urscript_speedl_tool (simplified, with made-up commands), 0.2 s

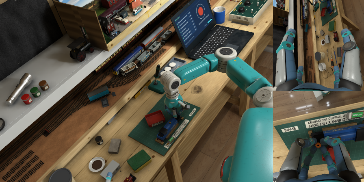R -15 1018 871, 0 100 -1, -100 0 10, 15, tips 0 -15 123, 15 0 122, 0 14 123, -14 0 122. L -245 742 349, -7 52 85, 93 34 -14, 126, tips 0 73 123, 73 0 123, 0 -73 123, -73 0 123. Base. Camera 1090, -14 68 72, 98 20 0

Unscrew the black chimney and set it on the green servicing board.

right: speedl(in_tool([0.004, 0.000, -0.002, -0.01, 0.01, 2.21]), a=5)
right: rq_move(217)
right: set_thumb([0.000, -0.006, 0.001])
right: set_index([0.000, 0.000, 0.000])
right: set_middle([0.000, 0.008, 0.000])
right: set_ring([0.000, 0.000, 0.000])
left: speedl(in_tool([0.000, 0.000, 0.000, 0.00, 0.00, 0.00]), a=5)
left: rq_move(0)
left: set_thumb([0.000, 0.000, 0.000])
left: set_index([0.000, 0.000, 0.000])
left: set_middle([0.000, 0.000, 0.000])
left: set_ring([0.000, 0.000, 0.000])
set_base([0.000, 0.000, 0.00])
